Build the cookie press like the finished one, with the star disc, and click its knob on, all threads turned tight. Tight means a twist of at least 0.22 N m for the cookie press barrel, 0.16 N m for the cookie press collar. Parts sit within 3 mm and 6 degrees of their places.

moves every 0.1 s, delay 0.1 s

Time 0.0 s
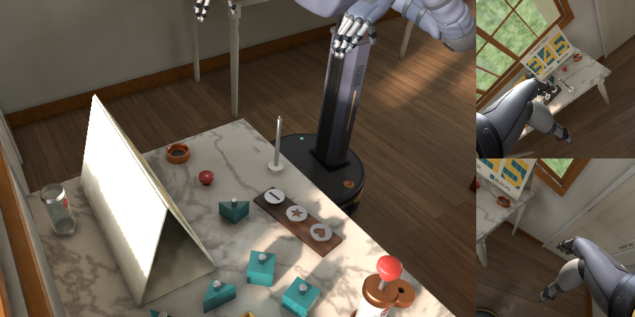C541 R480639586500600500411500454096t515488623i521606624m504606625r487607622l472604602e463599669 L567621494500600500589500546096t515512623i521394624m504394625r487393622l472396602e645626521

hold
Lm500502500
Li498500500m500519499r500511501l500502501
Li496500500m500544485r500542494l502524507
Li495500500m501556462r502564467l506554496
Li496500500m502543456r503553448l507562468
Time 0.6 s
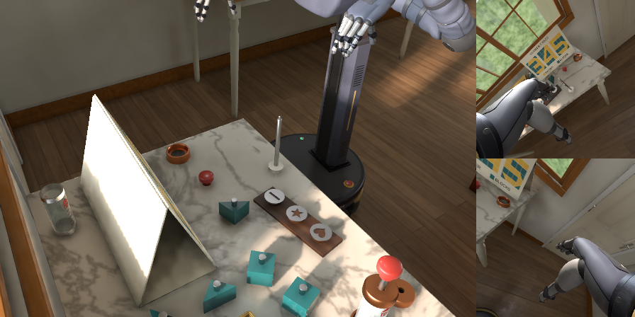C541 R480639586500600500411500454096t515488623i521606624m504606625r487607622l472604602e463599669 L567621494500600500589500546081t515512623i518394624m504437611r488435615l474421609e645626521

Lm502519468r502525453l504539454
Lr501504475l501512464
Lm501501493l501500485
Lm500500495r500499497l501500497
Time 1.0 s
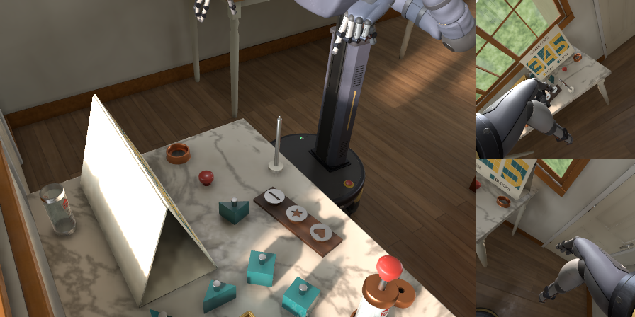C541 R480639586500600500411500454096t515488623i521606624m504606625r487607622l472604602e463599669 L567621494500600500589500546072t515512623i515395624m506456578r490460568l478461564e645626521

Lr500500498l501501497 B503500501
Ll500499497 B511500504
Ll500500498 B521500509
Ll500500499 B532500514
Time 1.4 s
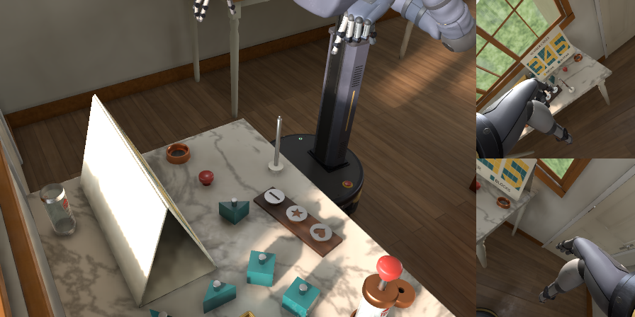C541 R478639584500600500412500453096t515488623i521606624m504606625r487607622l472604602e459599665 L566620492499600500588501547072t515512623i515395624m506456574r490460566l479461560e643626520

B542501518
B550501521
L499501499 B557501523
B562501524
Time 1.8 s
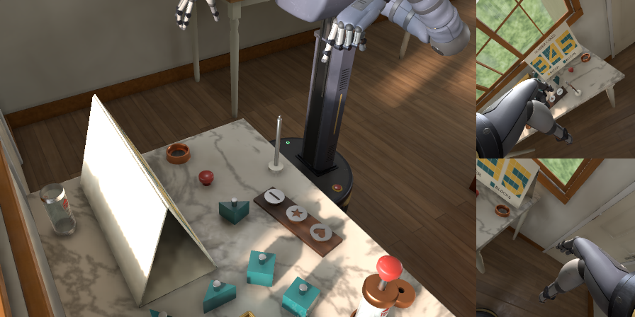C541 R463639567500600500415500448096t515488623i521606624m504606625r487607622l472604602e440599648 L556621481500600500585500552072t515512623i515395624m506456574r490460566l478461560e632626513

B566502527
L499500499 B568502528
B568502527
B566502526
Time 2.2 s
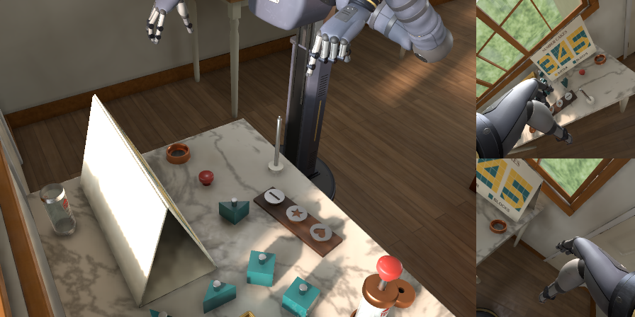C541 R444639542500600500419500441096t515488623i521606624m504606625r487607622l472604602e415599621 L544621465500600500581500559072t515512623i515395624m506456574r490460566l478461560e617626503

B563502525
B558501523
B551501520
B543501518
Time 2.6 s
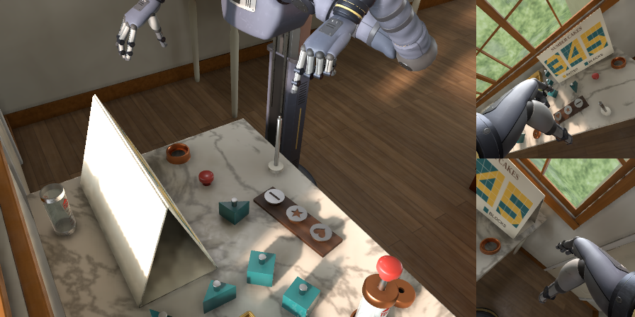C541 R429639520500600500424500435096t515488623i521606624m504606625r487607622l472604602e395599597 L535621449500600500576500565072t515512623i515395624m506456574r490460566l478461560e605626494

B534501514
L502499502 B524500509
B514500504
B505500504
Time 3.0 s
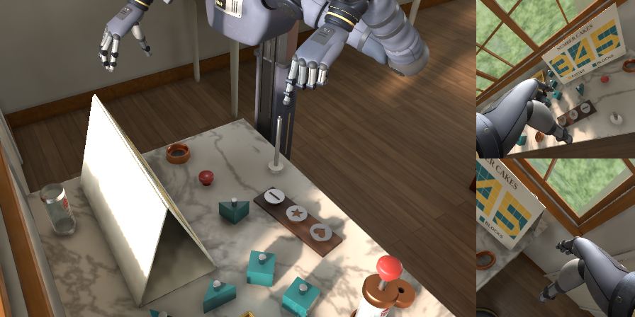C541 R423640510500600500426500433096t515488623i521606624m504606625r487607622l472604602e386599586 L531621442500600500574500567072t515512623i515395624m506456574r490460566l478461560e600626489

B500500510
B499500522
L502500500 B499500535
R501500498 B500500545
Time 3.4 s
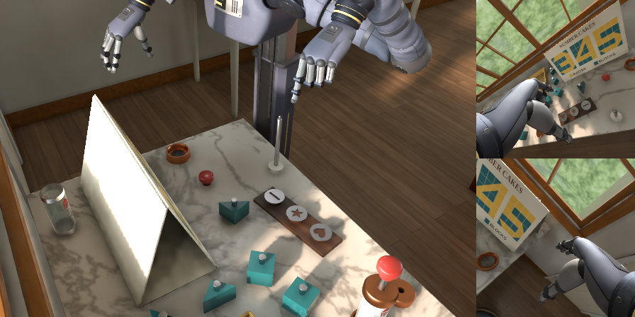C541 R428639506500600500430500429096t515488623i521606624m504606625r487607622l472604602e387599579 L540621445500600500570500571072t515512623i515395624m506456574r490460566l478461560e605626494

L501501499 B500500554
B500500562
L501499501 B500500569
R502499501 L502499502 B500500574
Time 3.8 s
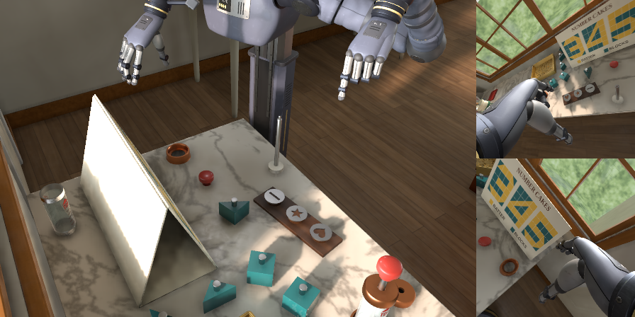C541 R445639492500600500443500417096t515488623i521606624m504606625r487607622l472604602e391599556 L566621452500600500557500582072t515512623i515395624m506456574r490460566l478461560e621626512

B500500578
B500500580
L500500500 B500500579
B500500577
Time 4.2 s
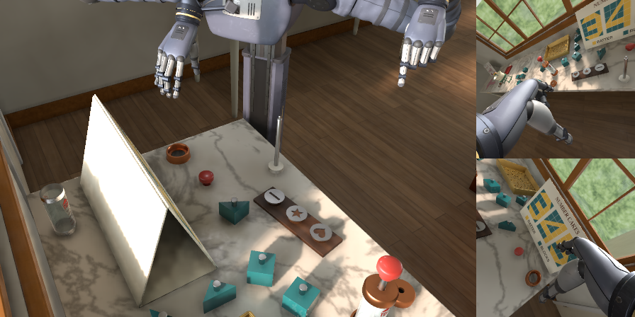C541 R470639479500600500464500407096t515488623i521606624m504606625r487607622l472604602e403599529 L597621468500600500536500593072t515512623i515395624m506456574r490460566l478461560e636626540

B500500573
B500500567
R499500500 B500500559
B500500551
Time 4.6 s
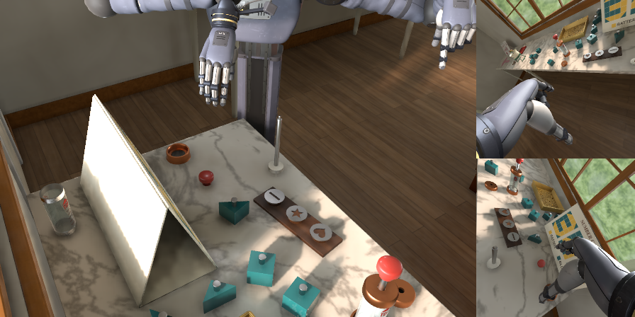C541 R494639473500600500484500401096t515488623i521606624m504606625r487607622l472604602e418599508 L620621488500600500516500599072t515512623i515395624m506456574r490460566l478461560e644626567

B500500541
L498499499 B500500530
R498500500 B500500518
hold
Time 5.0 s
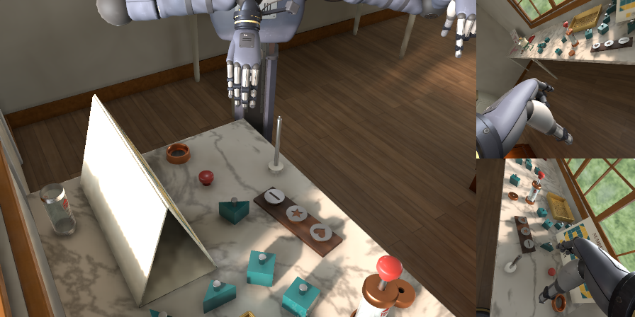C541 R505639472500600500494500400096t515488623i521606624m504606625r487607622l472604602e426599500 L629621499500600500506500600072t515512623i515395624m506456574r490460566l478461560e646626579

R498500500 L498500499
hold
hold
hold
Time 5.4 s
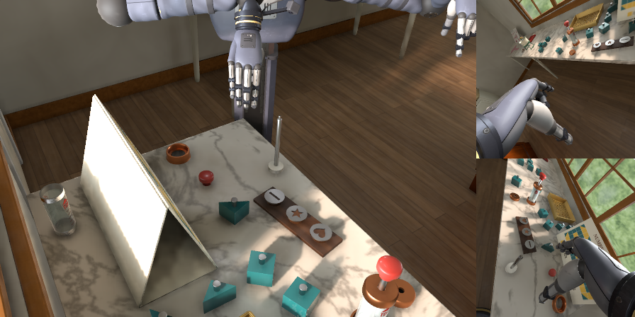C541 R505639472500600500494500400096t515488623i521606624m504606625r487607622l472604602e426599500 L629621499500600500506500600072t515512623i515395624m506456574r490460566l478461560e646626579

hold
hold
L499500499
L497501498500500501500
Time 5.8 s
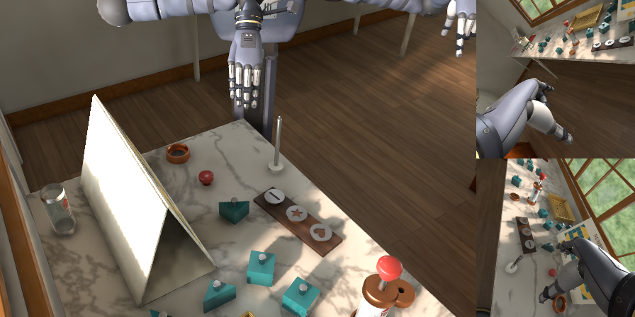C541 R505639472500600500494500400096t515488623i521606624m504606625r487607622l472604602e425599500 L629621499500600500507500600072t515512623i515395624m506456574r490460566l478461560e646626579

L496502497e500503496
L495503496500500502500e499506493
L493503495500500503500e499505493
L491504493500500503500e499505492
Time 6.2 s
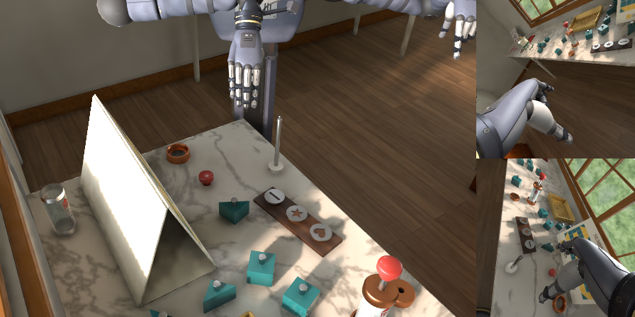C541 R505639472500600500494500400096t515488623i521606624m504606625r487607622l472604602e425599500 L627622497497600500507500600072t515512623i515395624m506456574r490460566l478461560e646627577

L490505492500501503500e500505493
L488505491500501503500e499506489
L486505490500501503500e499506488
L484504489500501504500e499505487
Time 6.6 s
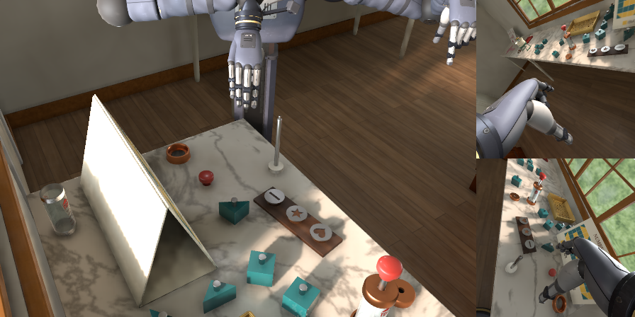C541 R505639472500600500494500400096t515488623i521606624m504606625r487607622l472604602e425599500 L621624493493600500508500600072t515512623i515395624m506456574r490460566l478461560e645630573

L483504488500501504500e499505485
L481503488500501504500e498505483
L480503487500501503500e498504482
L478503487500502503500e498502482
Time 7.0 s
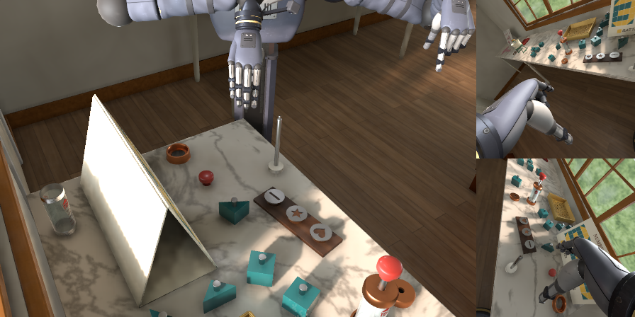C541 R505639472500600500494500400096t515488623i521606624m504606625r487607622l472604602e426599500 L613626488487599501509500600072t515512623i515395624m506456574r490460566l478461560e645631566

L477502487500502503500e497502479
L476500487500502503500e497501479
L475499487500502502500e497500478
L475499488500502501500e498497480
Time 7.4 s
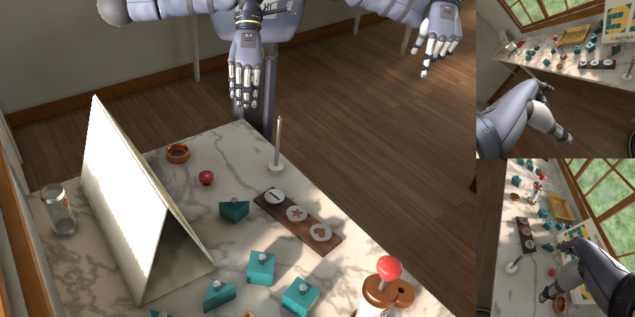C541 R505639472500600500494500400096t515488623i521606624m504606625r487607622l472604602e426599500 L603626482484599502513500599072t515512623i515395624m506456574r490460566l478461560e644631557

L475498489500501501500e497496479
L475497490500501501500e497495479
L475497491500502500500e497493479
L476497491e497491480
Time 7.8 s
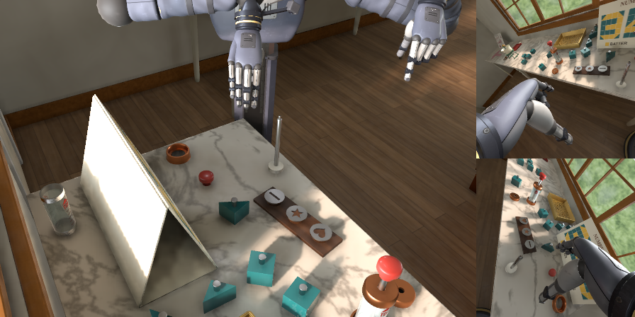C541 R505639472500600500494500400096t515488623i521606624m504606625r487607622l472604602e426599500 L592625478484599503515499599072t515512623i515395624m506456574r490460566l478461560e643629548

L478496492500501499500e496490480
L479496493500500498500e497488482
L481497494500500498500e498486485
L483497495500500498500e499485488
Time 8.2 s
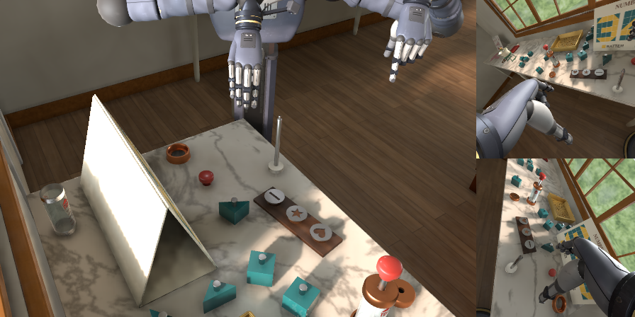C541 R505639472500600500494500400096t515488623i521606624m504606625r487607622l472604602e426599500 L583624475486599504515498599072t515512623i515395624m506456574r490460566l478461560e642624540

L485497496499499497500e499485489
L486496497499499497500e499485490
L488497497500499497500e499485491
L490497497500498497500e499485492
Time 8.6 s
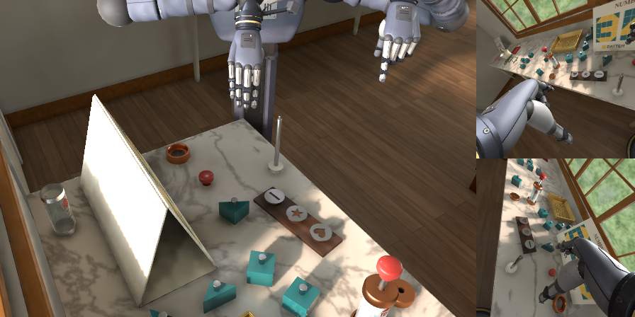C541 R505639472500600500494500400096t515488623i521606624m504606625r487607622l472604602e426599500 L577622473491600503514498599072t515512623i515395624m506456574r490460566l478461560e641617535

L492498498499498497500e499487494
L494498498499498497500e500487496
L495498499499498497500e500486497
L496498499499498498500e500488498
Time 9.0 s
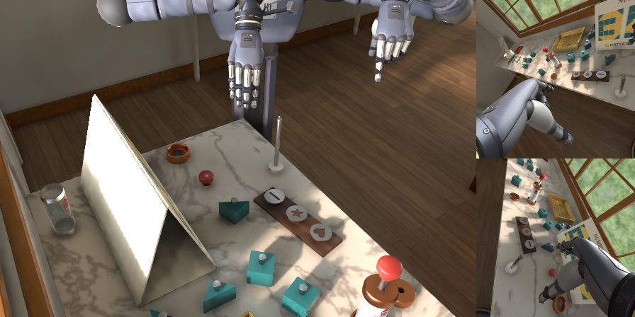C541 R505639472500600500494500400096t515488623i521606624m504606625r487607622l472604602e426599500 L575622472496600502511499599072t515512623i515395624m506456574r490460566l478461560e640611533

L497498499499498498500e500490498
L498498499499498498500e499489498
L499498499499498498500e500491499
Le500493499
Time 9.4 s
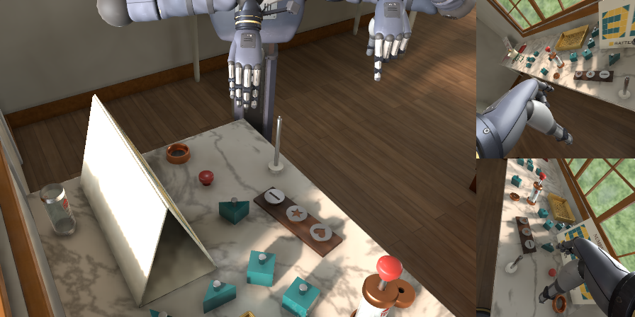C541 R505639472500600500494500400096t515488623i521606624m504606625r487607622l472604602e426599500 L574621471499600500508500600072t515512623i515395624m506456574r490460566l478461560e640607532

L500500500500499499500e500495499
L500500500500499499500e500496498
Le500498498
L499500500
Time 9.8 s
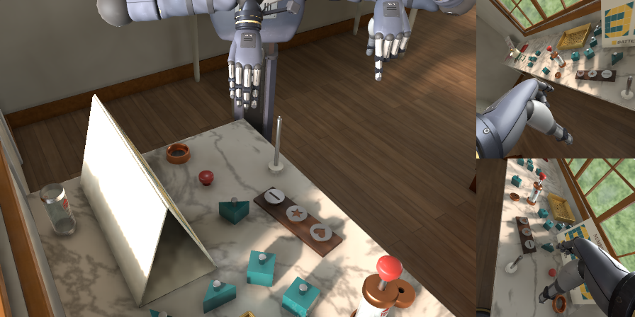C541 R505639472500600500494500400096t515488623i521606624m504606625r487607622l472604602e425599500 L574621471500600500507500600072t515512623i515395624m506456574r490460566l478461560e640605532

hold
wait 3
R501501502501500498500
R502503504504501496500
R504505507506502494500e496503501
